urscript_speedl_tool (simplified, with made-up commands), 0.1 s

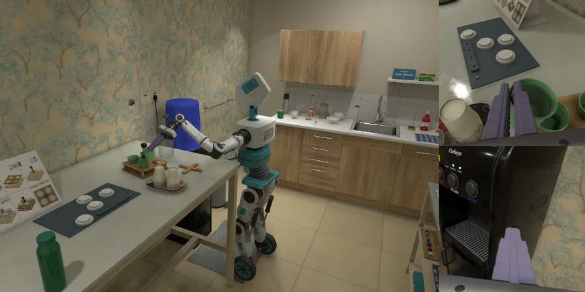R 68 1143 2756, -95 28 -12, -13 0 99, 0. L -400 656 1752, -62 54 -56, -70 -6 71, 7. Base. Camera 1920, 1 34 94, 100 -2 0

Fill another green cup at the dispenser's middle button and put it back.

right: speedl(in_tool([0.000, 0.000, 0.000, 0.00, 0.00, 0.00]), a=5)
right: rq_move(254)
left: speedl(in_tool([-0.001, 0.013, -0.006, 0.27, -0.11, 0.40]), a=5)
left: rq_move(255)
set_base([0.000, 0.000, 0.00])
